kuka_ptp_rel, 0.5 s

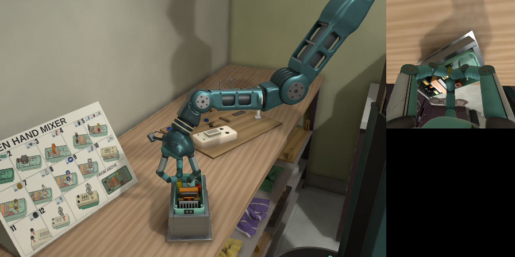R joints -15 28 67 16 -55 160, 576 169 108, -1 7 -100, -86 -52 -3, 9, tips 0 -15 136, 7 4 132, -13 7 136. Torso joints 824. Base. Camera 511 1020 702, 2 -89 -45, -100 -2 -1

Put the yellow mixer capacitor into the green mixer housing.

PTP_REL {A1 -0.03, A2 0.35, A3 -3.40, A4 0.63, A5 2.92, A6 -1.06}
GRIP(0.0)
